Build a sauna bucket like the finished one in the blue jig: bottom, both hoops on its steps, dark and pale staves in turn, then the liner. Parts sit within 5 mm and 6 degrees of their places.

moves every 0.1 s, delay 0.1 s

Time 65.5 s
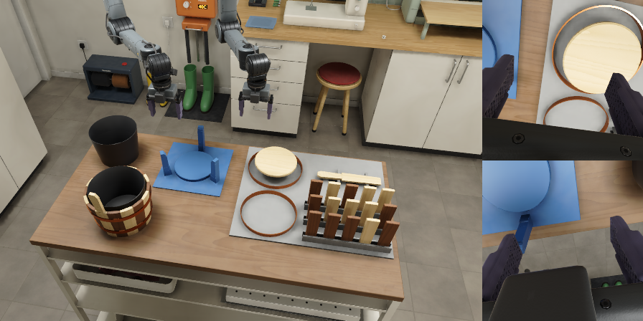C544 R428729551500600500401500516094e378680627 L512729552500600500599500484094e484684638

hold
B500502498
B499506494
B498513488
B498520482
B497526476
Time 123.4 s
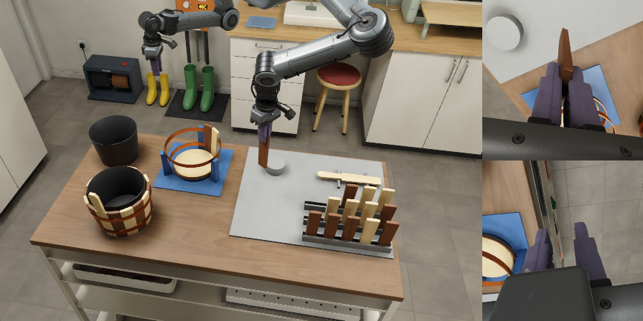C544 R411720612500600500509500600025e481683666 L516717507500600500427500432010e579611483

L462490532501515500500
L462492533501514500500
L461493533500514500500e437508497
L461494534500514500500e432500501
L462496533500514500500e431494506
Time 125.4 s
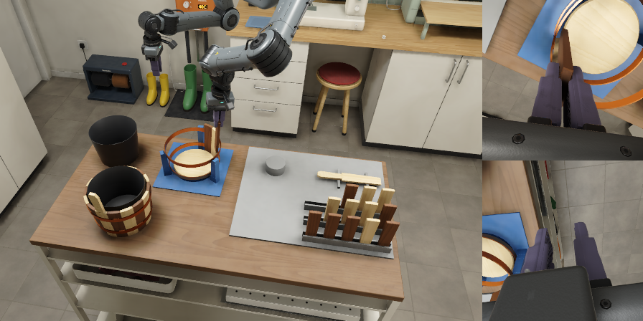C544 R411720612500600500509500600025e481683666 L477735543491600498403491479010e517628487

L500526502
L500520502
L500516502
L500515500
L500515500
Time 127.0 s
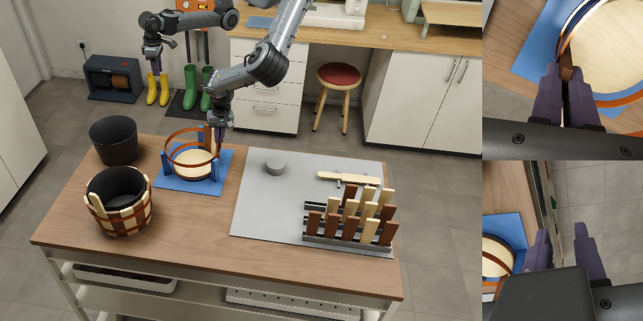C544 R411720612500600500509500600025e482683666 L477753543491600497403491479011e516640493

hold
L500498500
L501490500e498492496
L503481499
L512475492501496500500
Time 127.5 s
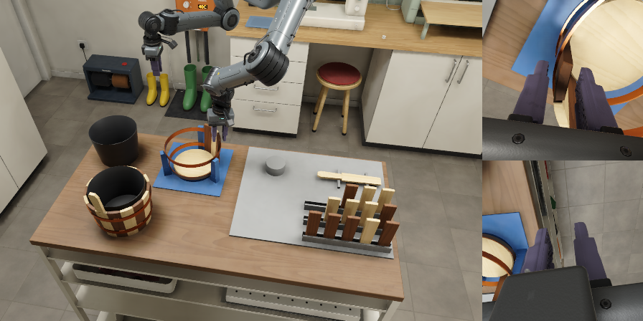C544 R411720612500600500509500600025e482683666 L477750543491600497403491479030e516638492

L524473484501491499500
L534482474500488499500
L538493469500487499500
L542499467501486498500e549485485
L542501467501486499500e550484489
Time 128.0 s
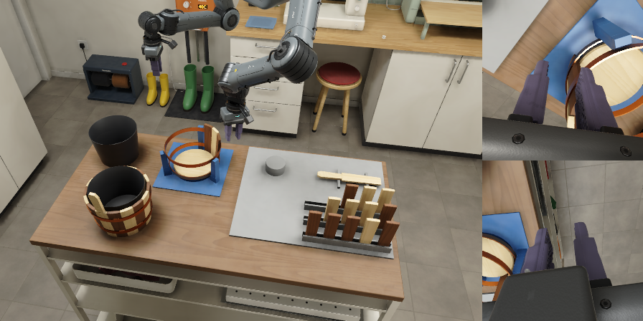C544 R411720612500600500509500600025e482683666 L493741531493600496408492461030e533630483

L541501467500486499500
L541500467501486499500e557486498
L541500467501486499500e560489504
L542500466500487499500e555485506
L541500467500487499500
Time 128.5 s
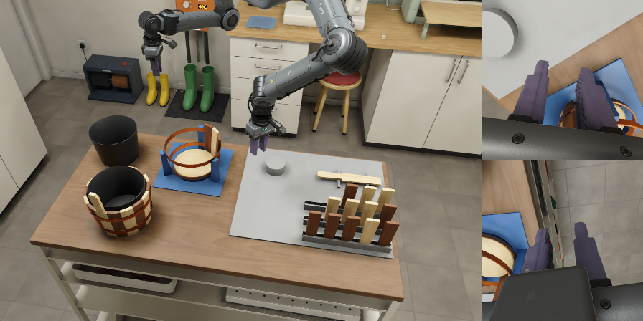C544 R411720612500600500509500600025e482683666 L517741513496600496422495437030e563622481

L540500466501486500500
L541501467501486500500
L542500467501486499500
L540500467501486499500
L540500466501486499500
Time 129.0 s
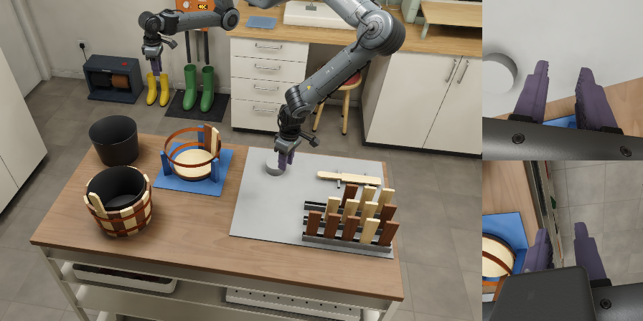C544 R411720612500600500509500600025e482683666 L540741495498600497441497419030e586613487

L541500467501486500500
L541500468500487500500
L541500467501487499500
L540500467501486499500
L540503467501486500500
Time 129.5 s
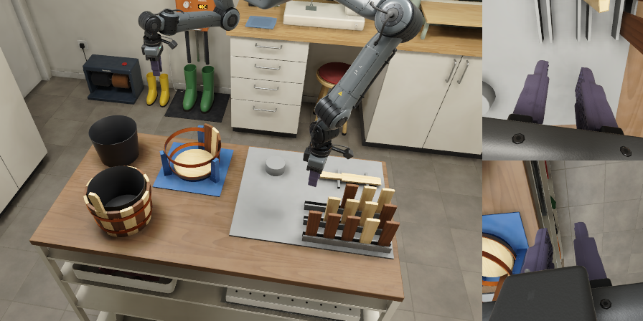C544 R411720612500600500509500600025e482683666 L562741477500600499464499407030e597607493

L538508470501487500500
L526517479500490499500
L512525490500494500500
L503524497
L501518499
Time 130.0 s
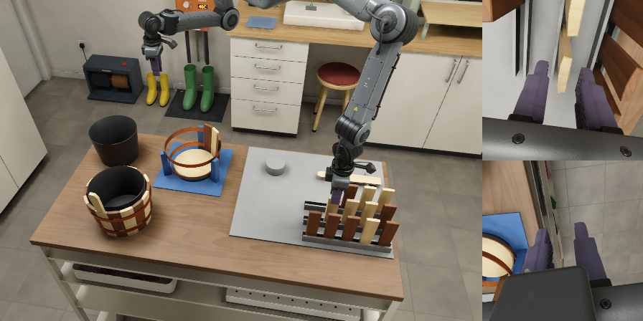C544 R411720612500600500509500600025e482683666 L577750466499600500482500402030e595610492

L500510500
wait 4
L500500500500500500479
hold
hold
hold
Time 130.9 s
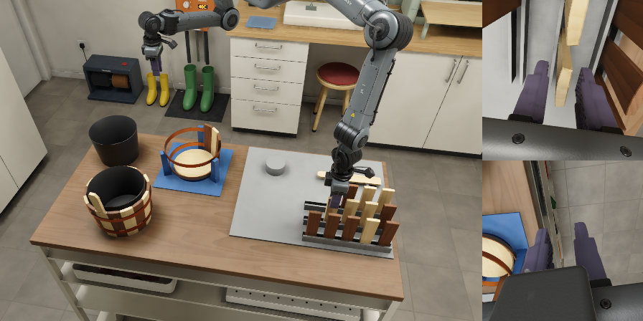C544 R411720612500600500509500600025e482683666 L577753466500600500482500402030e592613490

hold
hold
L500498500
L500489501500499500500
L499478501500499500497
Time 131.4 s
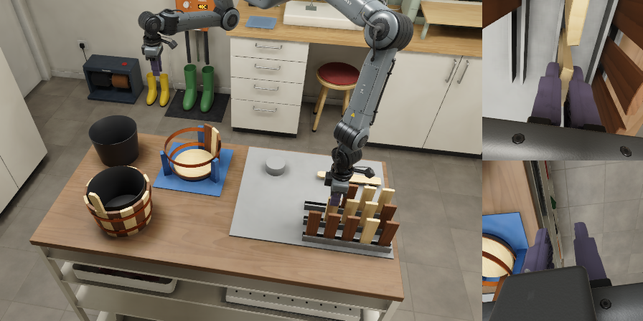C544 R411720612500600500509500600025e482683666 L577753466500600500482500402010e592613490

L497464502500502500500
L492455505500507500500
L481458513500512499500
L468467521500517500500
L460477526500519500500
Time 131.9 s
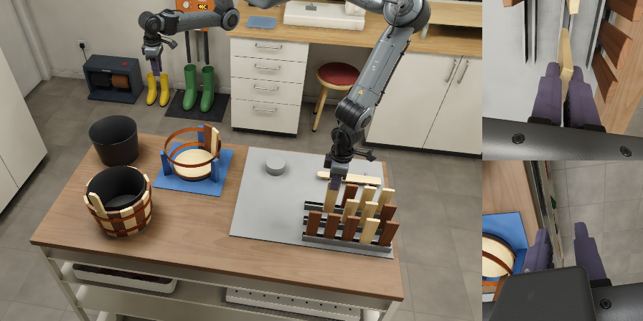C544 R412720612500600500509500600025e482683666 L572734469500600500473500404010e603602498

L458483528501519500500
L456487529501519500500
L456489530500519500500
L456490530500519500500
L456490529500519500500
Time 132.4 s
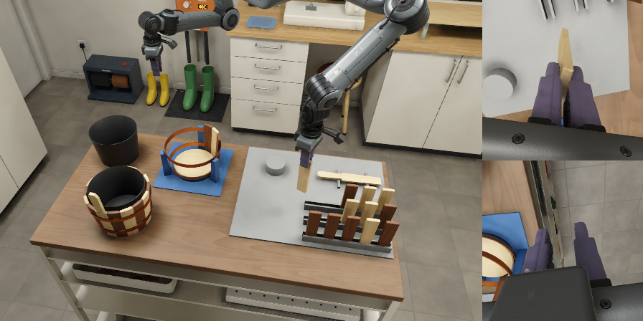C544 R411720612500600500509500600025e482683666 L549724484500600500440500420010e601603496

L455489529500519500500
L456489530501519500500e468511480
L457490530501519500500e462511480
L456489527500519500500
L457490530500519500500
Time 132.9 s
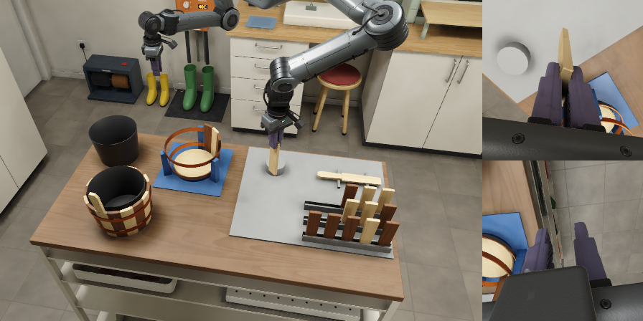C544 R411720612500600500509500600025e481683666 L524718499500600500416500446010e586609486

L456490530500519500500
L456491530501519500500
L455492530501519500500e439508491
L456493529500519500500
L455495529500518500500e434502500
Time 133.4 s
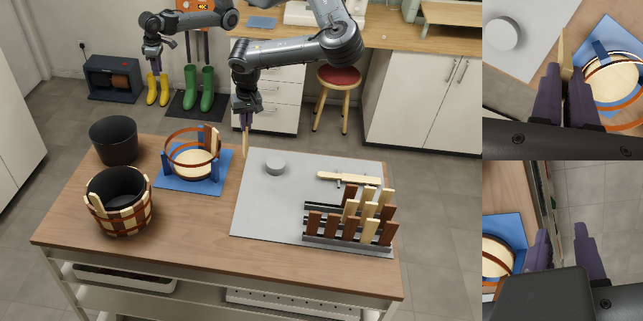C544 R411720612500600500509500600025e481683666 L500713516500600500402500481010e556616478

L455497530500518500500e432495504
L458498528500518500500e434487509
L467499523500515500500e450489510
L477499516500510500500
L489500508500505500500
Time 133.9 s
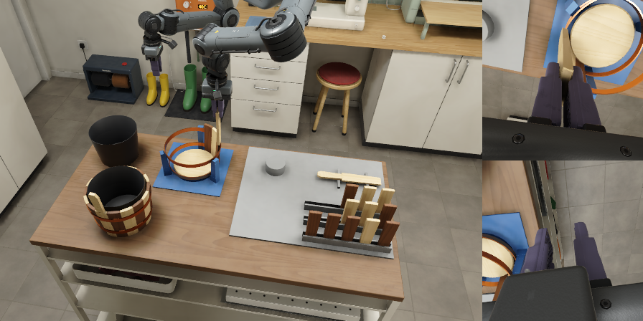C544 R411720612500600500509500600025e481683666 L477711530500600500401500514010e522613481

L496500502
hold
hold
L507516498502500506500
L512532497503500510500
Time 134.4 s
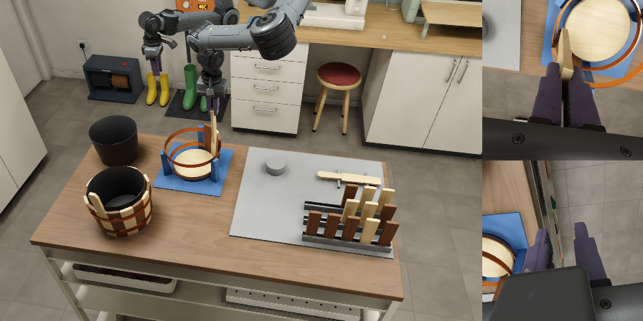C544 R411720612500600500509500600025e482683666 L474711533500600500402500518010e518613482

L511540498501499507500
L502542501
L498542504
L500540504e495521508
L501533502e495516507
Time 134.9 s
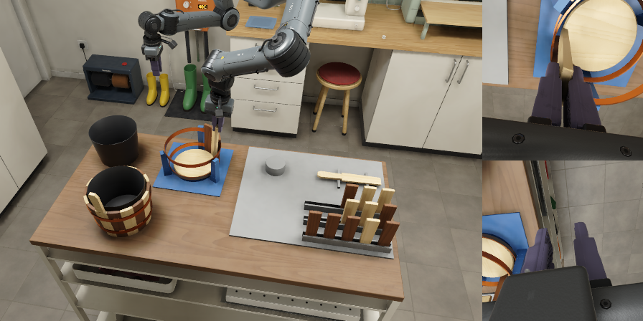C544 R411720612500600500509500600025e481683666 L477732533491600502402490518010e527626483

L501525501
L501520501
L501517501
L500515501
L499515500
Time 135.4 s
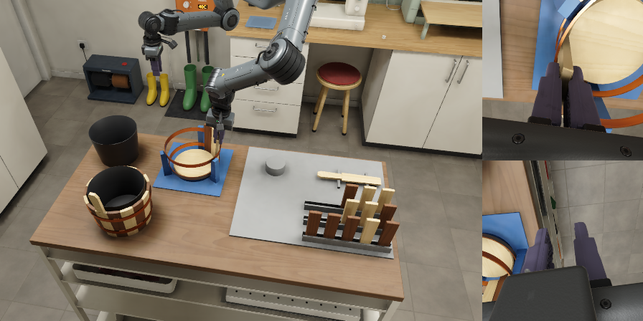C544 R411720612500600500509500600025e481683666 L478747533491600502402490518010e526634486

L499514500
L499511500
L500507500
L500502501
hold
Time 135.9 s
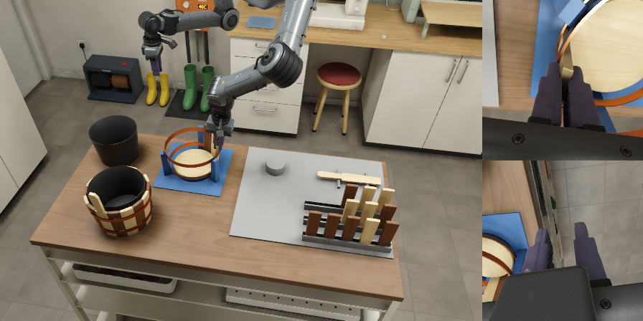C544 R411720612500600500509500600025e481683666 L477753534490600502402490517010e525638488

hold
L500500499500500500520
hold
hold
hold
hold
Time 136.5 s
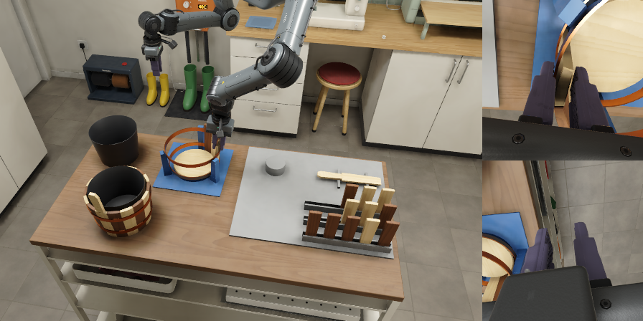C544 R411720612500600500509500600025e481683666 L477753534490600502402490517027e525638488

hold
L500498500
L501490500
L503481498500499500500
L511475490500494500500
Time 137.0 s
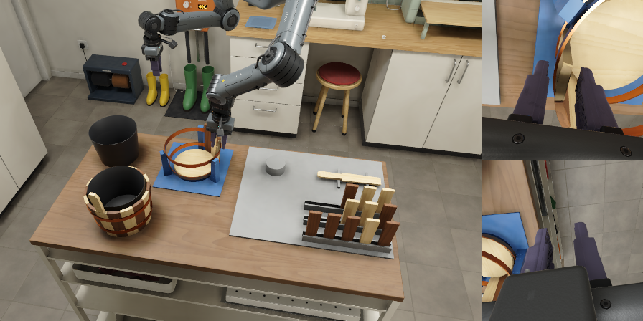C544 R411720612500600500509500600025e481683666 L477750533490600502402490517030e525637487

L519474481500488499500e524480486
L527483473500484499500e532482487
L532494468500482499500
L535499466500482498500
L533500464501482499500
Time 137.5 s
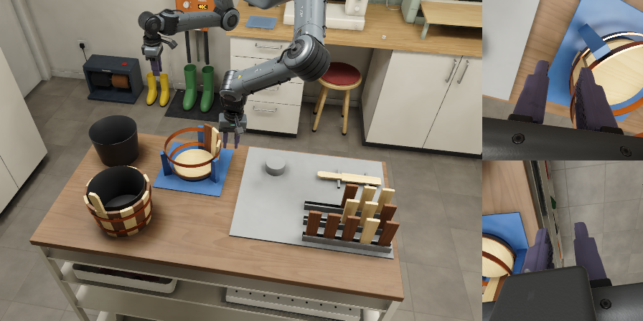C544 R411720612500600500509500600025e482683666 L491741520492600499401492491030e541628481

L533500465501482499500
L535500465500481498500
L533500465500481499500e534486501
L533500465500482499500
L533500464500482499500
